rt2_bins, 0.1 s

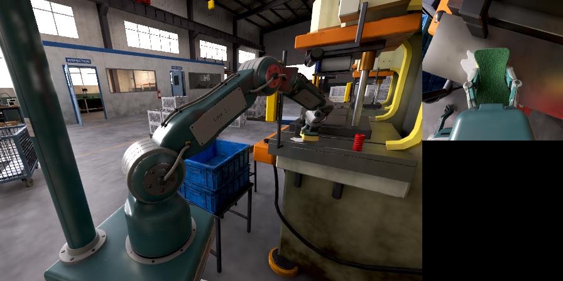R 651 -445 944, 70 -3 -71, -4 -100 0, 43. Base. Camera -278 -226 1174, 92 28 -29, 28 -96 -4

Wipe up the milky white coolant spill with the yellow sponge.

0 131 127 123 127 127 130 104 128 128 128
